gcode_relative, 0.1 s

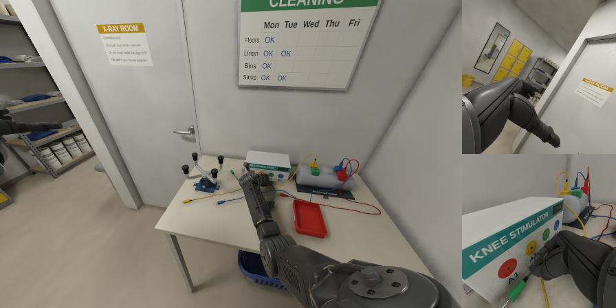R 626 -479 28, 66 -24 -71, -34 -94 0, 3, tips 13 28 104, 13 51 105, 5 37 63, -8 34 55, -18 33 50. L 579 176 493, 86 -48 -18, -51 -83 -23, 81, tips 13 10 103, 18 -89 104, 3 -89 105, -11 -90 102, -24 -88 86. Base. Head -28 33. Camera 133 -42 605, 74 -39 -55, -47 -88 0

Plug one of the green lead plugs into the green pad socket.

T1 G91 G1 X-0.4 Y-1.0 Z-4.2 A0.0 B0.0 C0.0 S0.0
T1 M100 (thumb) 0.0 1.3 0.0
T1 M100 (index) 0.3 -1.5 0.0
